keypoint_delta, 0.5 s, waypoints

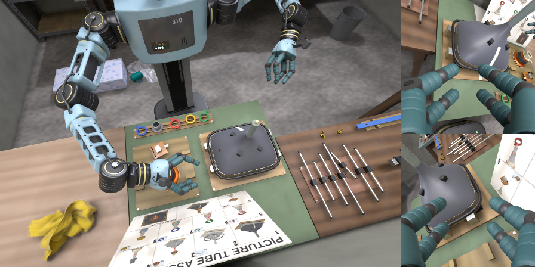R -37 559 136, 87 47 14, -9 44 -90, 50, tips 19 -33 131, 19 33 131, -19 33 131, -19 -33 131. L 278 528 484, -23 57 -79, -86 -50 -11, 22, tips 19 19 131, 19 -19 131, -19 -19 131, -19 19 131. Base. Camera 723, -2 90 44, 100 2 0

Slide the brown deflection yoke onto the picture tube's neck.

R427493518447572518485522497t500500500i500501500m500501500r500499500 L516388409479544548476510513t500500500i500500500m500500500r500499500 B500500500
